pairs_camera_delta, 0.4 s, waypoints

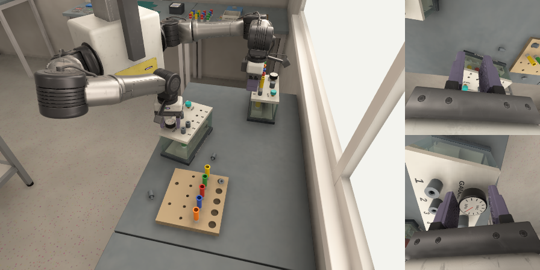R -119 -45 931, 0 74 67, -100 -1 1, 48. L 183 -182 920, -1 74 67, -24 65 -72, 26. Base. Camera 739, 1 -74 -67

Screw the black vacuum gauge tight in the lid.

R: position x=+0 y=+0 z=+0 rotation rx=+0.4 ry=-40.7 rz=-36.8 | L: position x=+0 y=+0 z=+0
